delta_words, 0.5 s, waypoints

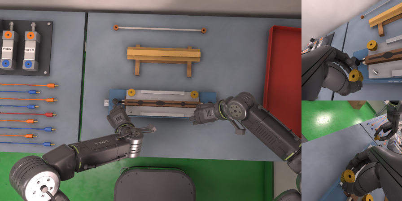R 176 1141 59, 1 100 0, -98 1 -18, 21, tips 11 22 104, 20 56 105, 5 56 105, -8 36 47, -19 35 43. L -101 1139 69, -1 100 -1, 50 0 -86, 22, tips 14 -22 104, 21 -56 105, 5 -58 105, -8 -36 47, -18 -35 43. Base. Camera 1240, 0 99 11, 100 0 0

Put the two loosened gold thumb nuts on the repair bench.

R right 32 down 30 near 33 cw 51 close 15t502511497i499494498m500495498r500500500l500500500 L left 37 down 31 near 30 cw 59 tipright 1 close 15t501488497i498506498m500504499r500501500l501501500 B500500500
